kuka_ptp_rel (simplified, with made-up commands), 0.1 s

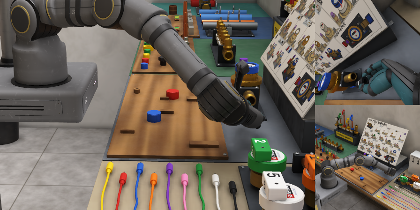R joints 33 73 -13 51 72 89 -6, 550 -153 879, -8 99 -10, 76 0 -64, 16, tips 13 24 104, 20 52 105, 6 54 105. Torso joints 531. Base. Camera 389 -1261 1264, -3 95 -32, 100 3 0

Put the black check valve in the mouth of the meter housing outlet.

PTP_REL {A1 -0.24, A2 0.40, A3 0.41, A4 -0.31, A5 0.38, A6 -0.42, A7 1.50}
GRIP(1.4)
